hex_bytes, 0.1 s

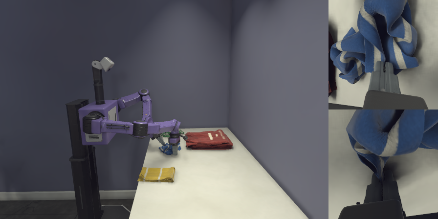R 58 639 1464, 0 100 0, 40 0 92, 6. L -28 606 1582, 56 83 -1, -83 56 2, 2. Base. Camera 1456, -1 21 98, 100 3 0

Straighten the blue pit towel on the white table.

80D7AA74A7FD7FE8D0FA67FA7B476E79B7FD803FFF800800800
